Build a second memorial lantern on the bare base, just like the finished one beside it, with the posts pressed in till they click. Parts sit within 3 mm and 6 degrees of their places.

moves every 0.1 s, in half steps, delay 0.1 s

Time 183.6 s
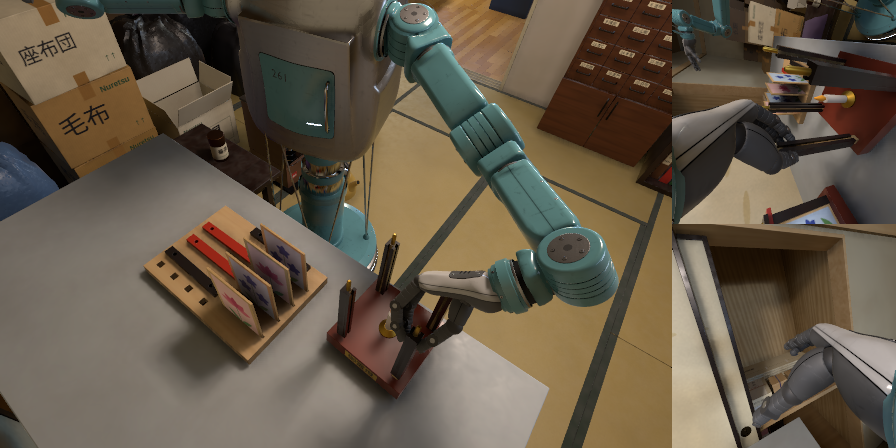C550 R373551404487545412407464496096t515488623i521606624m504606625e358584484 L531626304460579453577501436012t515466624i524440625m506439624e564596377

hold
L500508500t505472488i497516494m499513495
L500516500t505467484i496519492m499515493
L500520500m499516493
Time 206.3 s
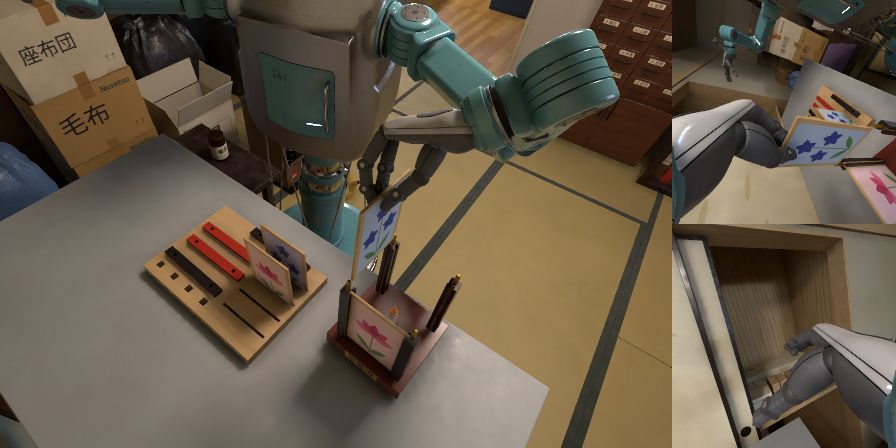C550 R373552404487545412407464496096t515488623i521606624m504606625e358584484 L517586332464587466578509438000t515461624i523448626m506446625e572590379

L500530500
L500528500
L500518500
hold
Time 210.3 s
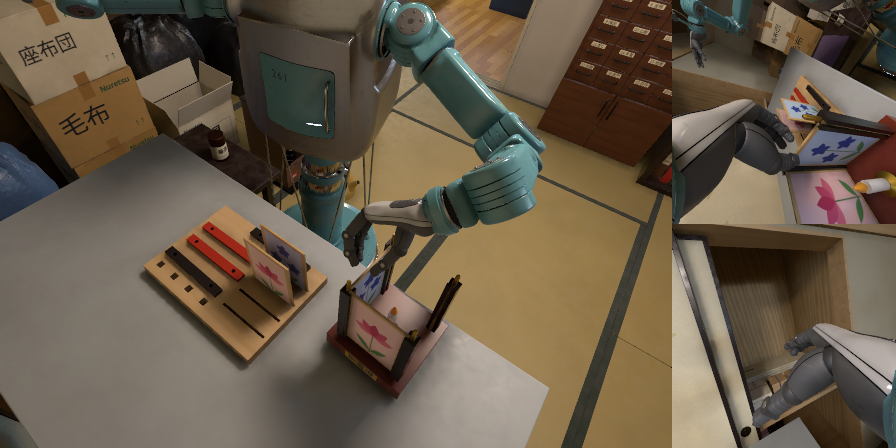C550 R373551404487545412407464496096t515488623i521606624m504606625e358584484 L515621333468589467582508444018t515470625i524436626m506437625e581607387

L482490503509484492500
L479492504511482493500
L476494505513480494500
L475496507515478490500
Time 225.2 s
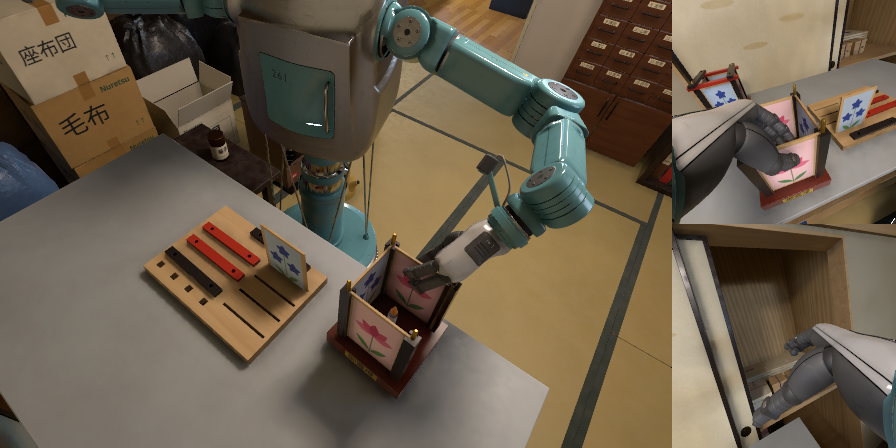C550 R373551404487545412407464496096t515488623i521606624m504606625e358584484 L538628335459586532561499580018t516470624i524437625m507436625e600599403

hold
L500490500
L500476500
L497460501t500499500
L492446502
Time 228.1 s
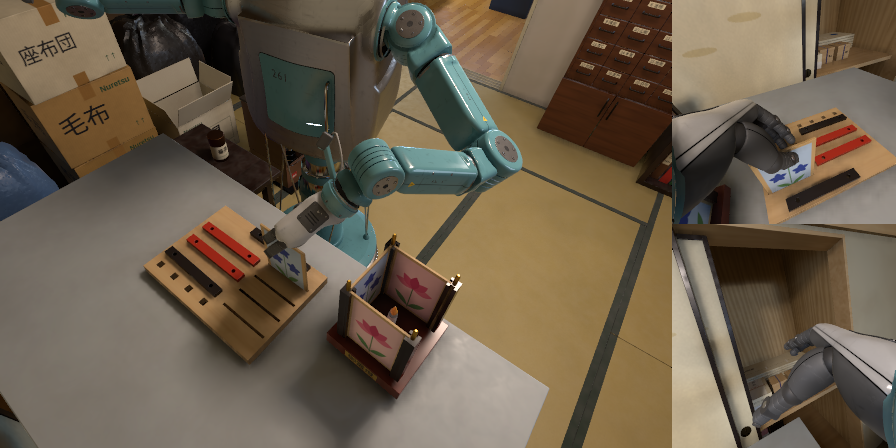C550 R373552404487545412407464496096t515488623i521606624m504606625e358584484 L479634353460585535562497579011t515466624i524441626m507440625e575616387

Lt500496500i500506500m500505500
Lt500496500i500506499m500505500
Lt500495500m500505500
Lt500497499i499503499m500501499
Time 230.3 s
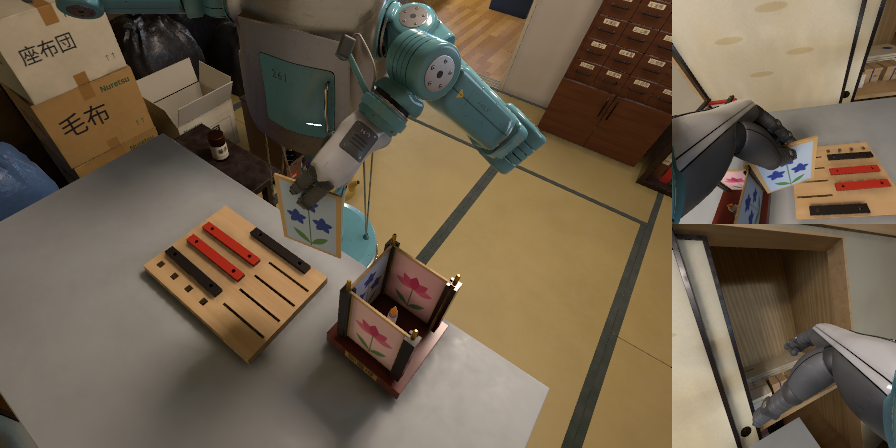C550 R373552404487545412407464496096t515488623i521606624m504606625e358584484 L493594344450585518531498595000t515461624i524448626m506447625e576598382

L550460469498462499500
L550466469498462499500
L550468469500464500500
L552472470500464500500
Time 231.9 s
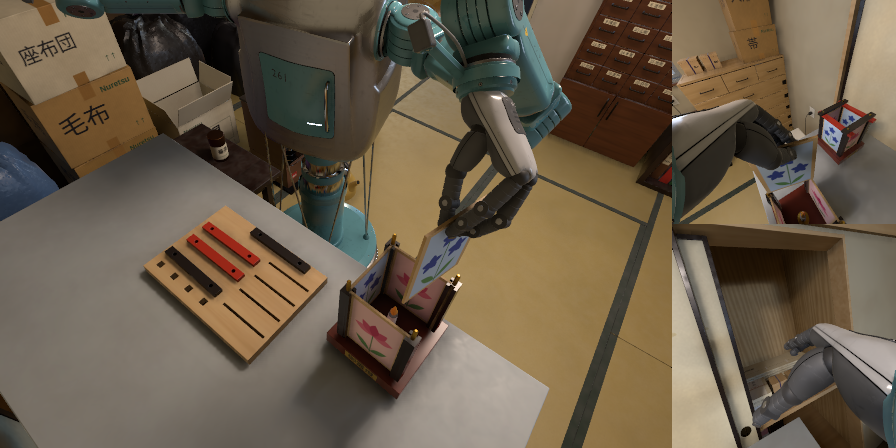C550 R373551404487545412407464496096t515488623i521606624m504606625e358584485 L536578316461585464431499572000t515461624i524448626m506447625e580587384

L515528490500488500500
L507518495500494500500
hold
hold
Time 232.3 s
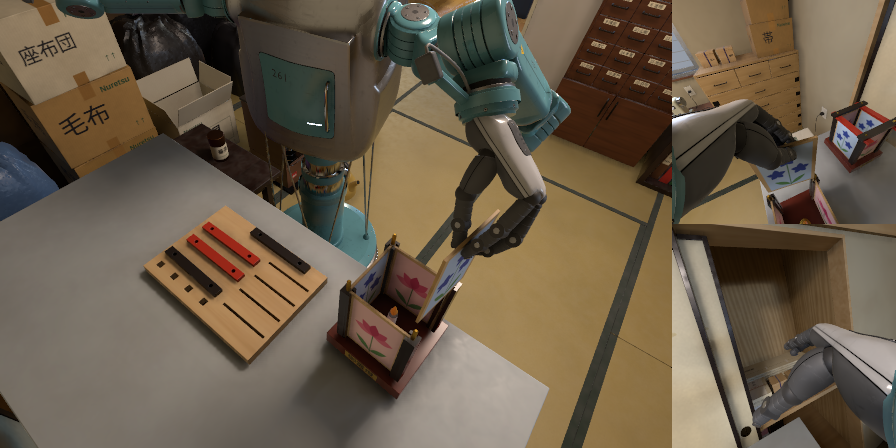C550 R373551404487545412407464496096t515488623i521606624m504606625e358584485 L539583313465585460424500565000t514461624i523448625m506447625e581589384

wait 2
L500500500500498500500
L500500500500494500500
L498500499500494500500
L497502501500494500500
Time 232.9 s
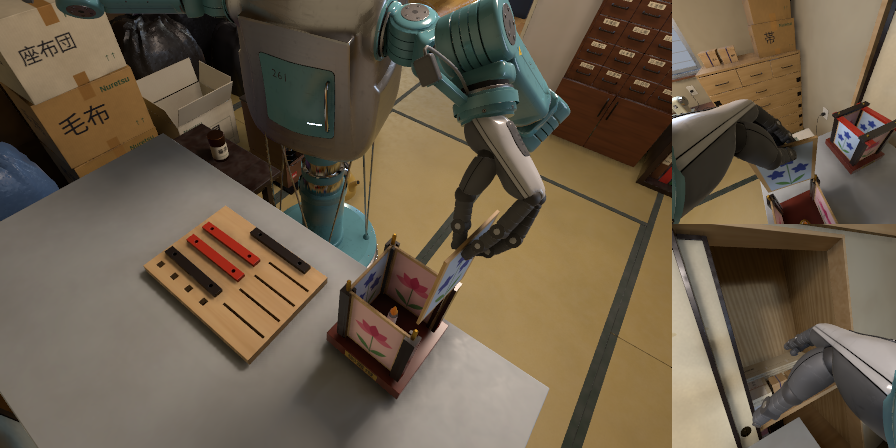C550 R373551404487545412407464496096t515488623i521606624m504606625e358584484 L539583313466585459423500563000t514461624i523448625m506447625e581589384

L498502499500494500500
L500500500500494500500
L500500500500494500500
L498502499500494500500
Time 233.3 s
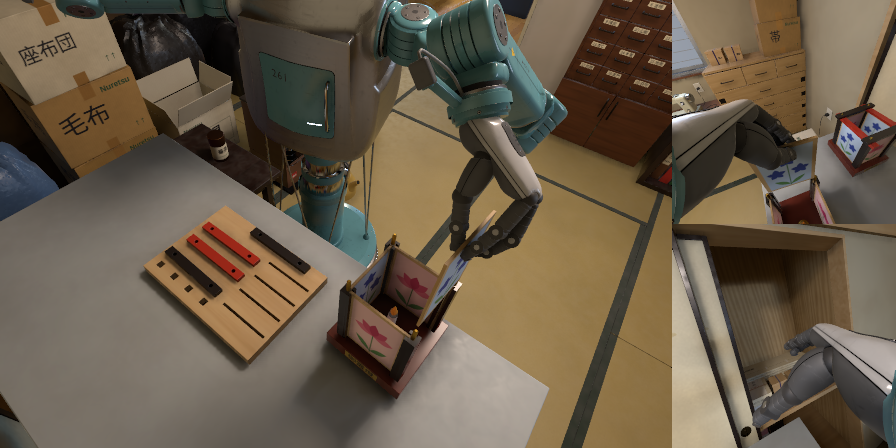C550 R373551404487545412407464496096t515488623i521606624m504606625e358584484 L539583313468585458420500560000t514461624i523448625m506447625e580589383

L498512499500496500500
L500524500
L502530501
L500532500
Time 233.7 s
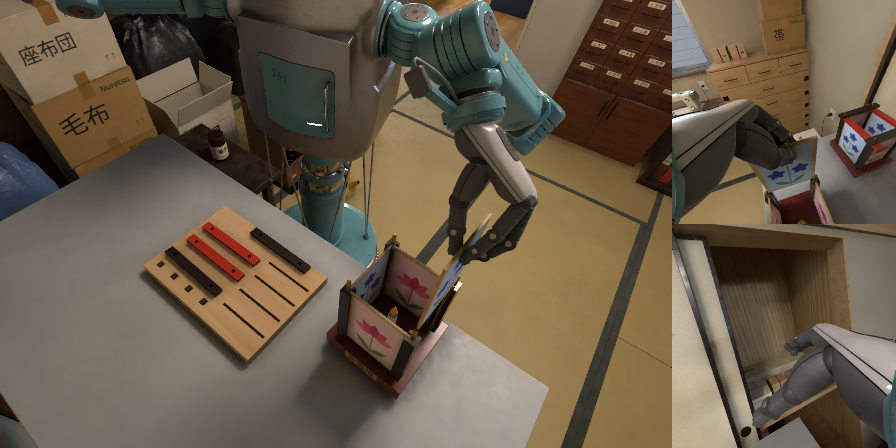C550 R373552404487545412407464496096t515488623i521606624m504606625e358584484 L539586313469585457418500558000t514461624i523448625m506447625e580590383

L500532500
L500528500e514502508
L500516500e510500506
hold
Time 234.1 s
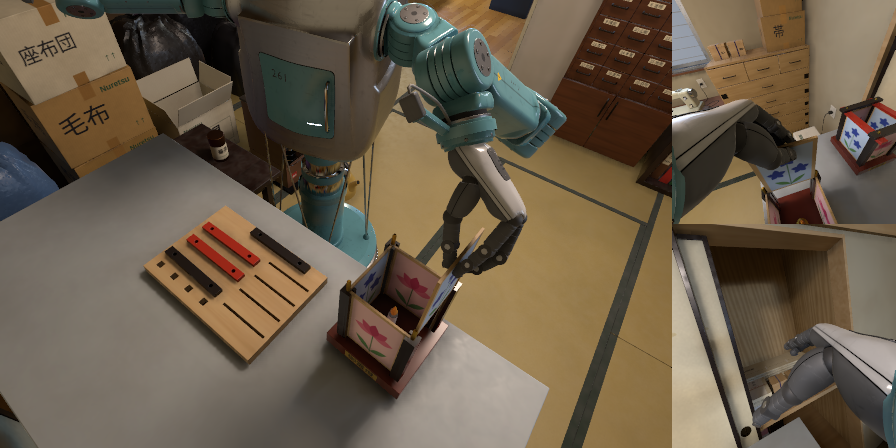C550 R373552404487545412407464496096t515488623i521606624m504606625e358584484 L539593313469585456418500558000t514461624i523448625m506447625e582592385

hold
hold
L500522500
L500544500
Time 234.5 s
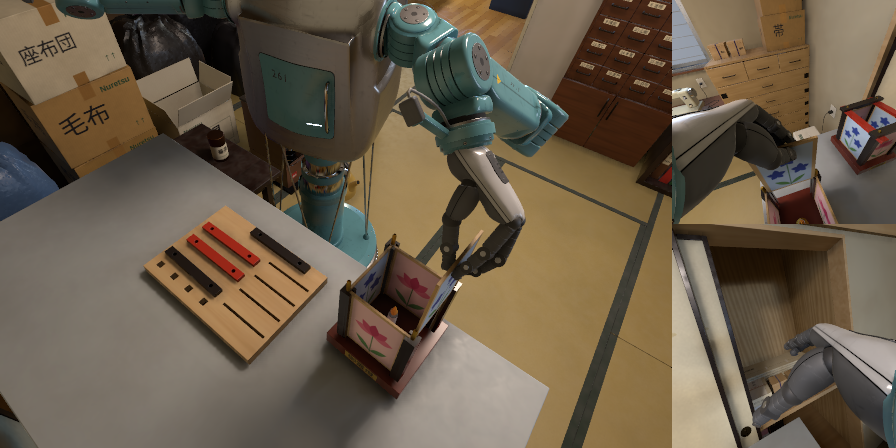C550 R373551404487545412407464496096t515488623i521606624m504606625e358584484 L539594313469585456418500558000t514461624i523448625m506447625e583592385

L502556501
L500560500
L500562500
L500562500
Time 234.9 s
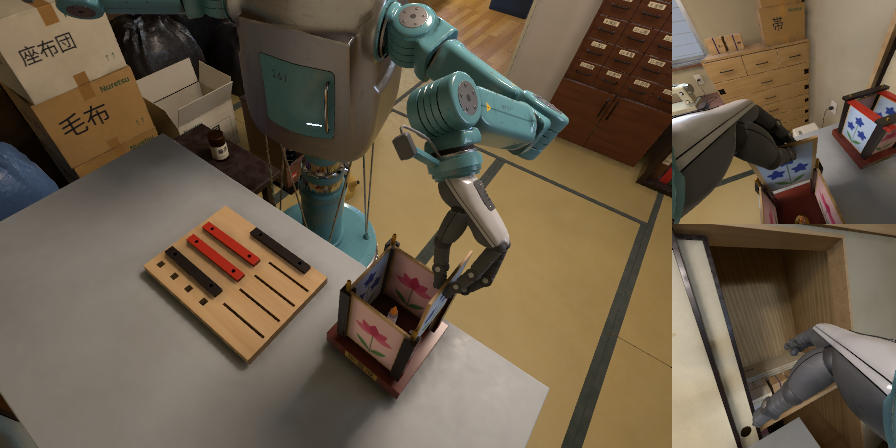C550 R373551404487545412407464496096t515488623i521606624m504606625e358584484 L539606313469585457418500558000t514461624i523448625m506447625e586596388

L502562501
L500562500m500504498
L500562500
L500558500
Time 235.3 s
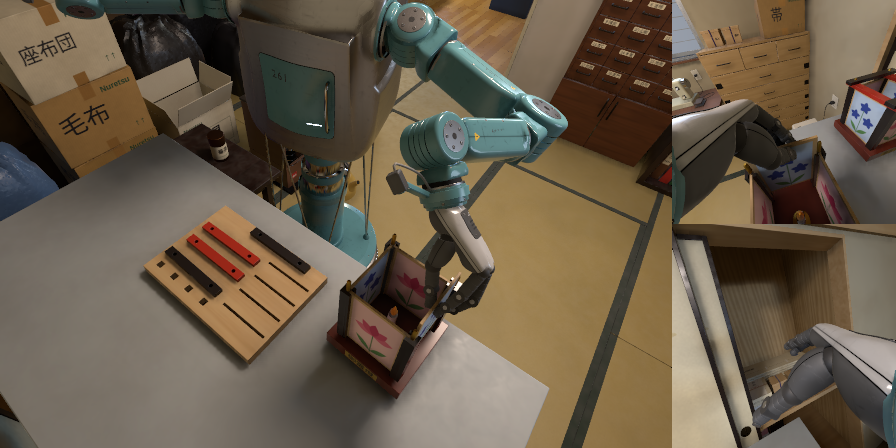C550 R373551404487545412407464496096t515488623i521606624m504606625e358584484 L539619313469585457418500558000t514461624i523448625m506446625e588600391

L500546500e508506509
L500532500e504502505
L502518501
hold
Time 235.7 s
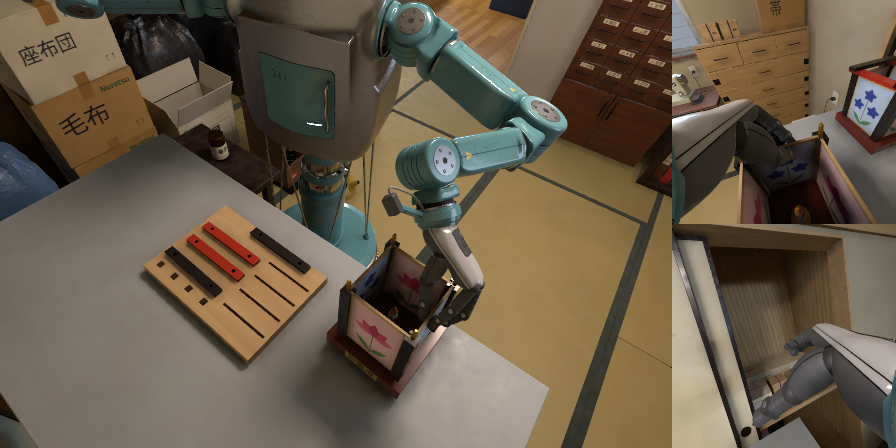C550 R373551404487545412407464496096t515488623i521606624m504606625e358584484 L539628313469585457418500558000t514461624i523448625m506446625e590602393

hold
Lt501488496i499506498m500504499
Lt500496499i500502500m500501500
Lt500501500i500499500m500499500
L499502497t500501500
Lt500502499i499498499m500498499
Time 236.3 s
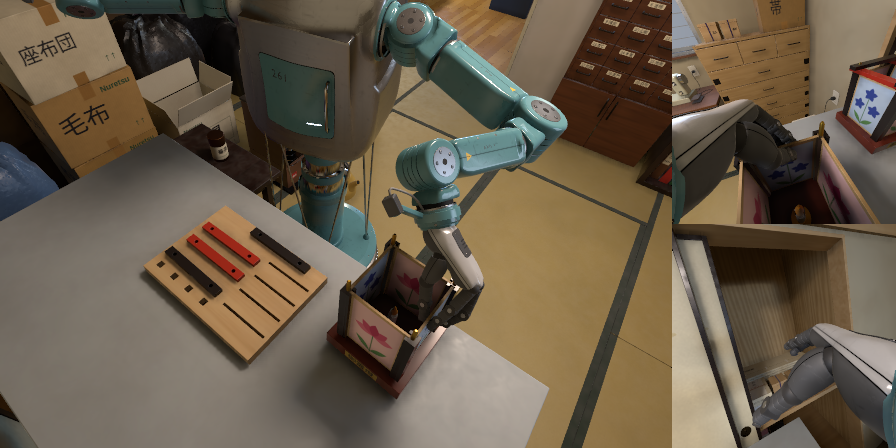C550 R373551404487545412407464496096t515488623i521606624m504606625e358584484 L539628313469585456418500558001t514463624i524447626m506446625e590602393

Lt500502500i500497500m500497500
Lt500505500i500492500m500494500
Lt501506500i500491500m500494500
Lt501504500m500495500
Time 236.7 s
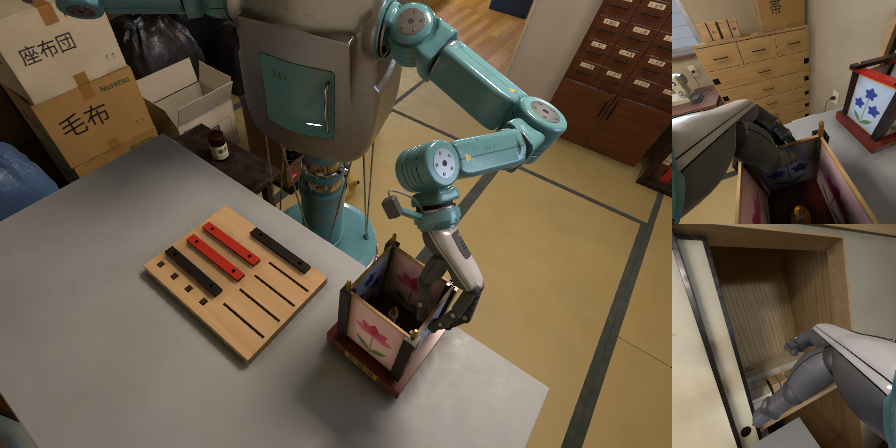C550 R373551404487545412407464496096t515488623i521606624m504606625e358584484 L539628313469585457418500558008t514466624i524444626m506442625e590602393

Lm500497501
hold
hold
L500496500
L500486500
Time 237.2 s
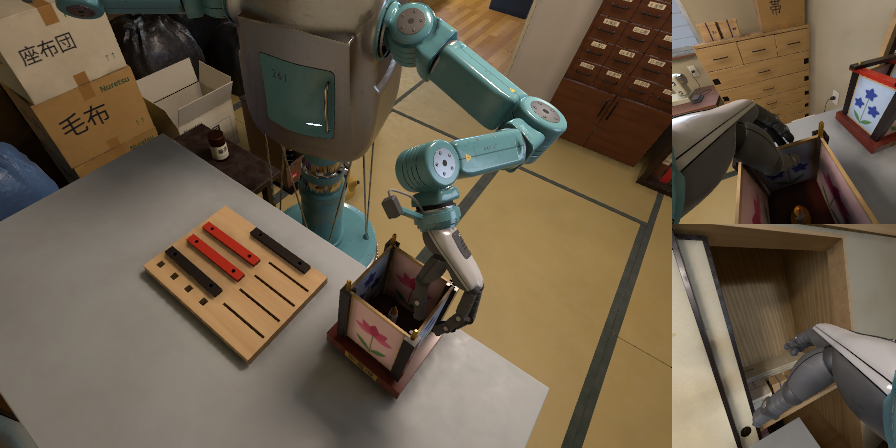C550 R373551404487545412407464496096t515488623i521606624m504606625e358584484 L539628313469585457418500558018t515470624i523437625m506437626e590602393

L500474500
L500466500
L500466500
L500478500
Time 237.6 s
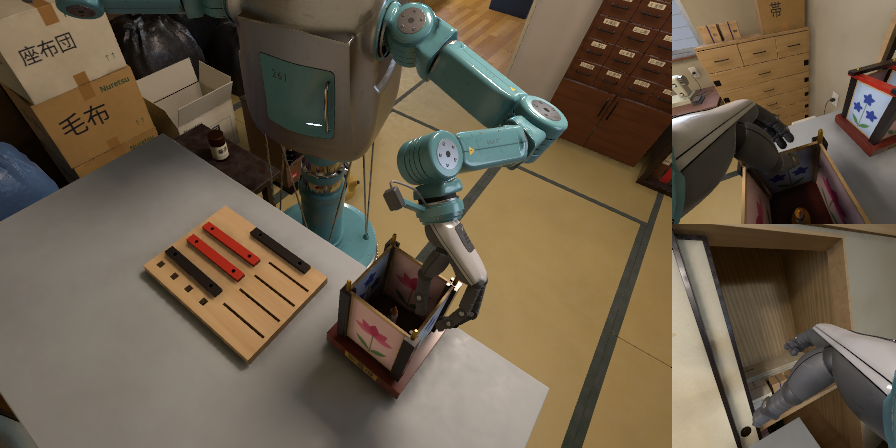C550 R373551404487545412407464496096t515488623i521606624m504606625e358584484 L539624313469585457418500558018t515470624i523437625m506437626e589601392

hold
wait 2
Lt500504501i500494501m500503497
Lt499517503i498480503m499515485
Lt500531501i498467501m499518468
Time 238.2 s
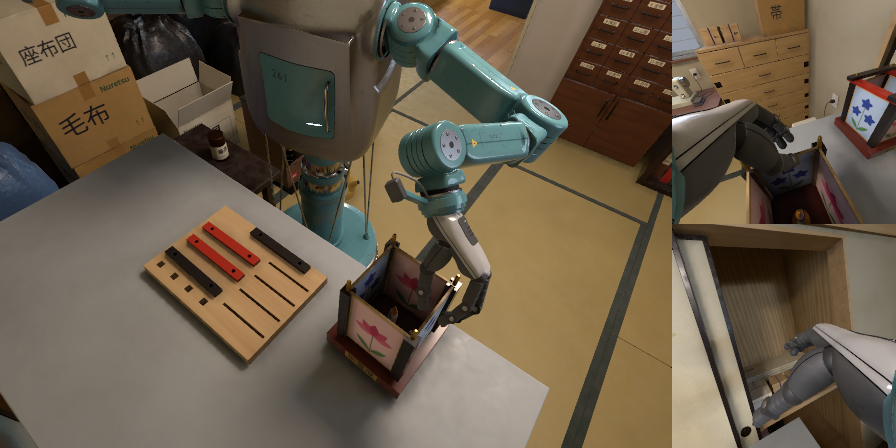C550 R373551404487545412407464496096t515488623i521606624m504606625e358584484 L539621313469585457418500558019t515471624i523435626m506438625e589600391

Lt500535498i494467497m499514459
Lt501526496i494478495m501505467
Li495490497m501500484
Lm501500493
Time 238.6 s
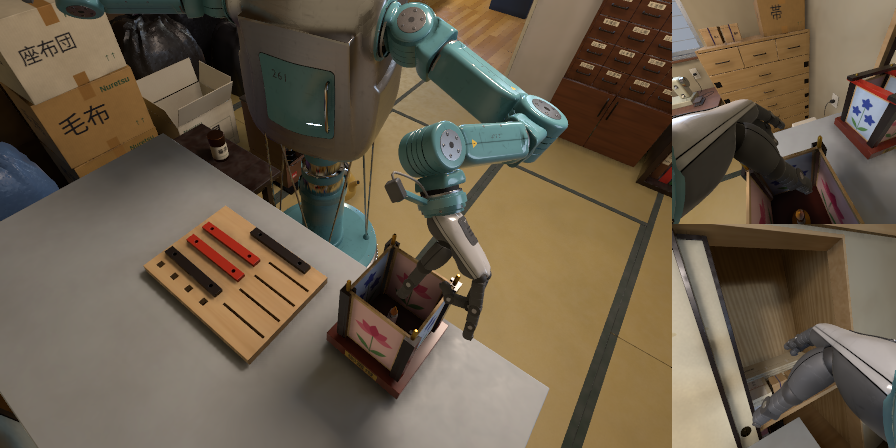C550 R373551404487545412407464496096t515488623i521606624m504606625e358584484 L539621313469585457418500558064t515507625i518398625m505457581e589600391

Lm500500498
hold
L500496500t500492502i500503501
L495478501t500487502i500508502
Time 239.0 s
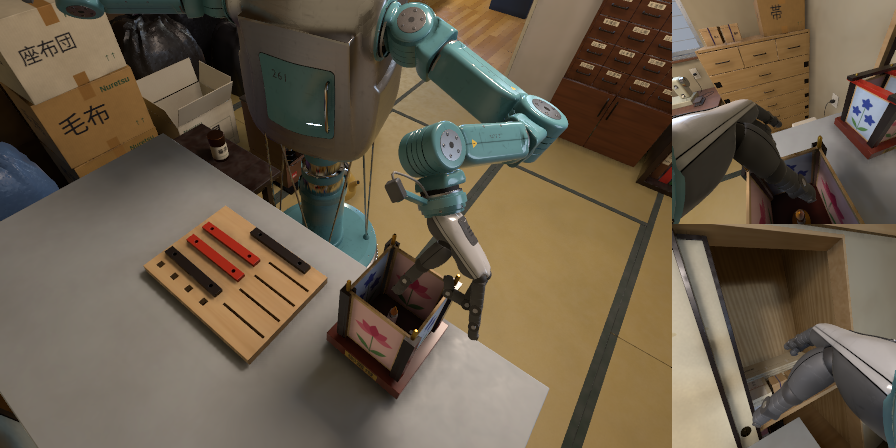C550 R373551404487545412407464496096t515488623i521606624m504606625e358584484 L539621313469585457418500558071t515512623i516394624m506457575e589600391

L487458502500504500500t499485501i499511501
L474454501500510500500t499489500i499513501
L458460501500516500500t500491500i500511500
L440474505499524502500t500489500i500511500
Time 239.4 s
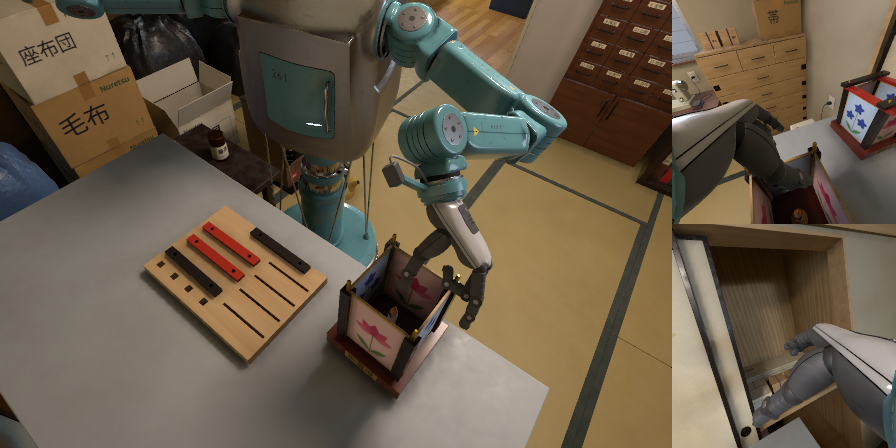C550 R373551404487545412407464496096t515488623i521606624m504606625e358584484 L536614313468585458420500561049t515496625i515407626m506457575e587599389

L424486507499530502500t500488500i500510500e477500484
L415500511499534502500t500490500i500511500e477502484
L412510516499536502500t500491500i500511500
L413520519499538502500t500492500i500512500
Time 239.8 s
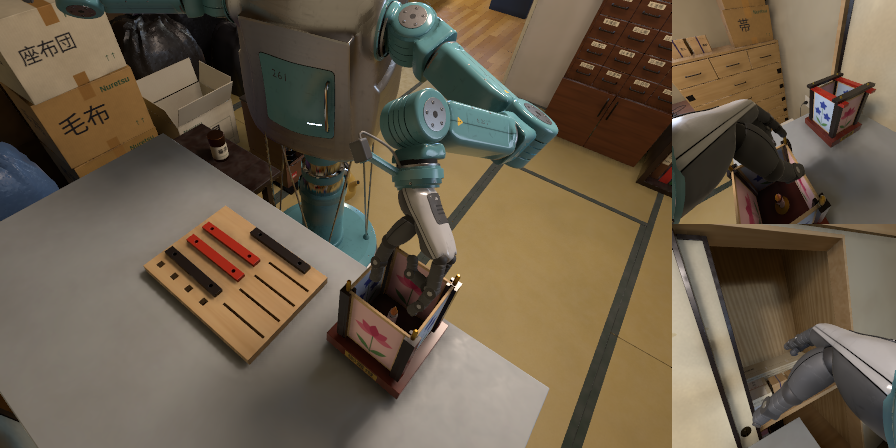C550 R373551404487545412407464496096t515488623i521606624m504606625e358584484 L521610315459584465434500575030t515484625i515421626m506457575e582599386

L415524523499538502500t500498500i500506500
L418528527499538502500t500496500i500504500
L420532530499536502500t500497499i500505499m500500499
L423536534499536502500t501491498i501510498m500500497
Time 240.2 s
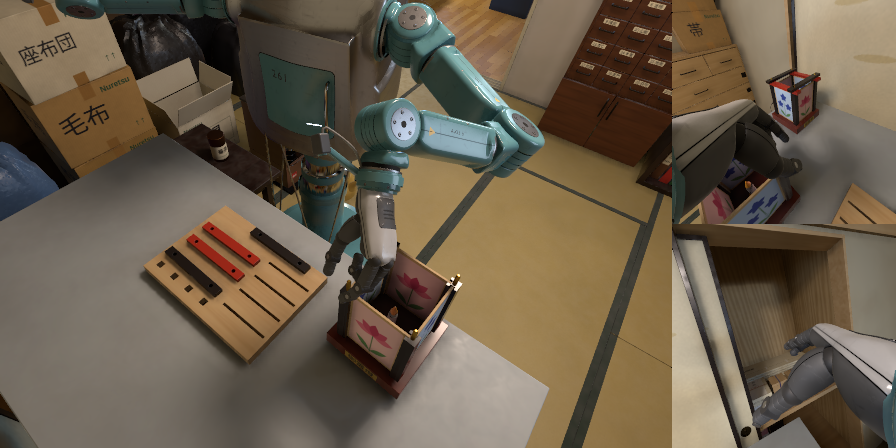C550 R373551404487545412407464496096t515488623i521606624m504606625e358584484 L502615320450584477458500591019t515478625i515430626m506457575e577603384

L425538538500538500500t500498500i499500500m500499500
L428540541500538500500i499497500m500500501e485516498
L428542544501536503500
L431544548501536503500t500501500
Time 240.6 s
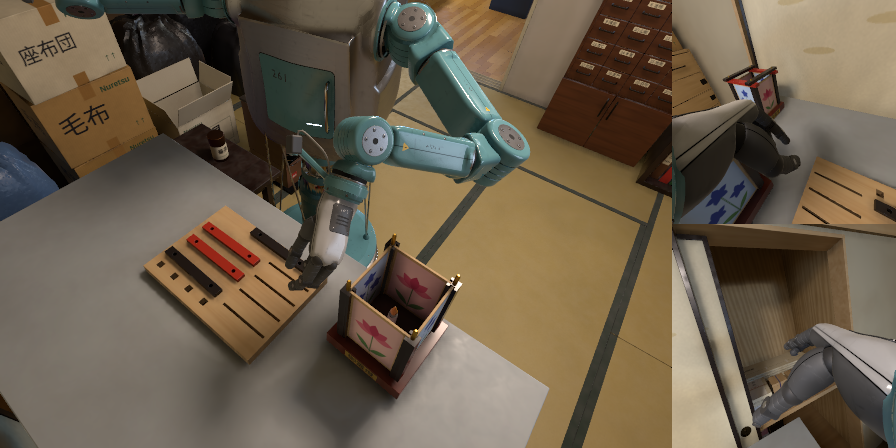C550 R373551404487545412407464496096t515488623i521606624m504606625e358584484 L486623329446584491484500599013t515473624i515433625m506456574e572608383

L433544552499538502500
L436546555499538502500
L439546557501536503500
L441548563502536501500
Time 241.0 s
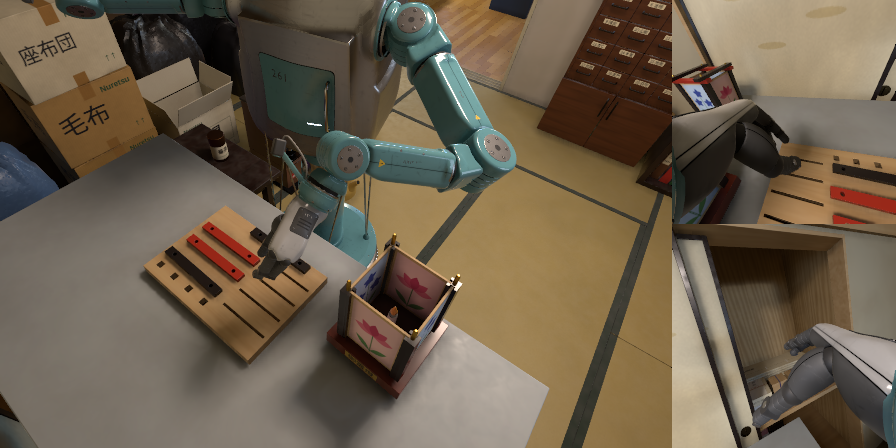C550 R373552404487545412407464496096t515488623i521606624m504606625e358584484 L471633340445583506512500599014t515474624i515432625m506457574e568613383

L443550567502536501500e480520502
L446552570501536503500e480520502
L447550571499536502500
L452548572500536500500
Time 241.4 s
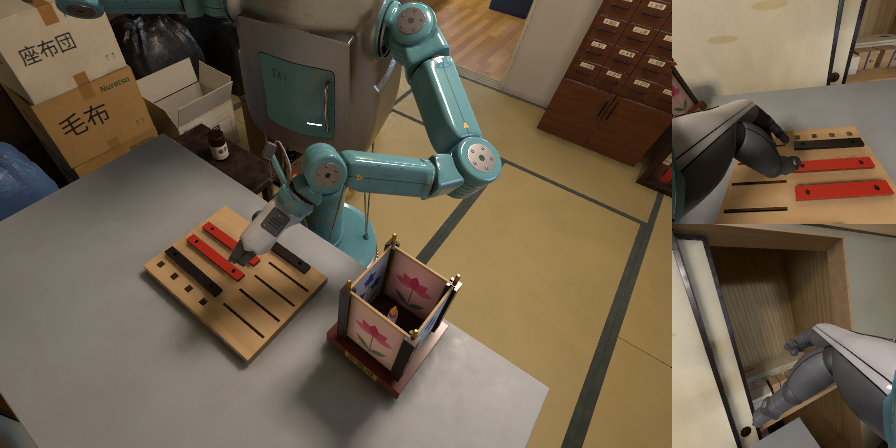C550 R373551404487545412407464496096t515488623i521606624m504606625e358584484 L459644355447582521537500593014t515474624i515432625m506457574e564618384

L459544567502532501500
L469534554502524501500
L480524539502516501500
L489512519
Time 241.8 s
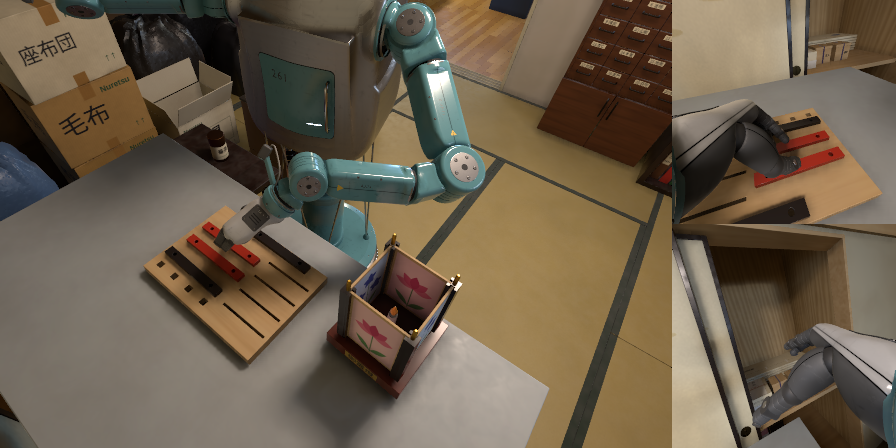C550 R373551404487545412407464496096t515488623i521606624m504606625e358584484 L450653369454582533558500582015t515474624i515432625m506457574e559623384

L497504505500502500500
hold
hold
L500522500
